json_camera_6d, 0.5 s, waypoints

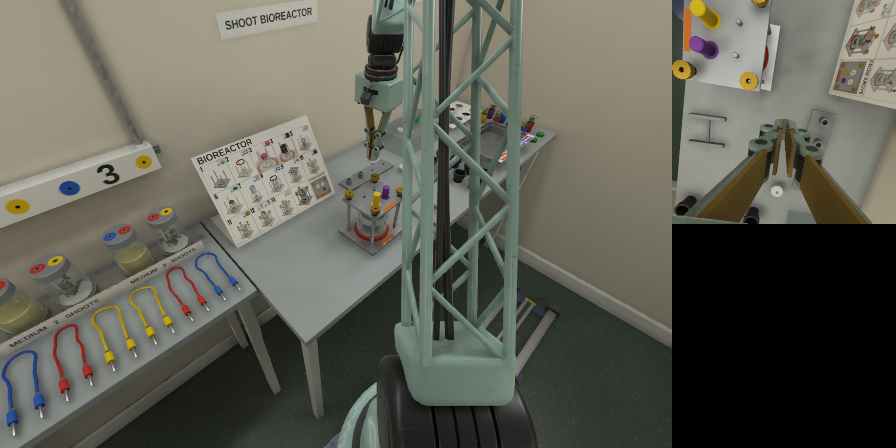R 123 -239 1012, 0 71 71, -73 -48 48, 5. Base. Camera 738, 0 -72 -69
{"arm": {"position": [0.123, -0.239, 1.012], "rotation": [-0.683, 0.518, -0.515, -0.730, -0.483, 0.484], "gripper": 0.005}, "base": [0.000, 0.000, 0.000]}

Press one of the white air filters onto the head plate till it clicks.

{"arm": {"position": [0.121, -0.197, 0.911], "rotation": [-0.677, 0.513, -0.528, -0.736, -0.470, 0.487], "gripper": 0.000}, "base": [0.000, 0.000, 0.000]}
